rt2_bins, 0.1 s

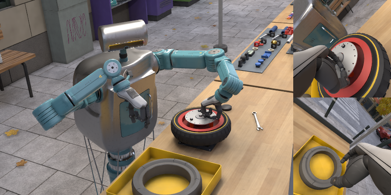R 447 -259 271, 0 0 -100, 100 -1 0, 32, tips 16 15 124, 15 79 126, 6 44 74. L 488 132 115, 1 0 -100, 99 16 0, 2, tips 18 -34 106, 19 -58 108, 7 -44 63. Base. Camera 1420 -1164 1020, -64 63 -44, 72 69 -8

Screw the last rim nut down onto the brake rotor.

0 128 128 128 128 128 128 172 128 128 128 128 128 128 128 128 128 127 128 128 128 130 94 255 128 128 128 128 128 128 128 128 128 128 128 128
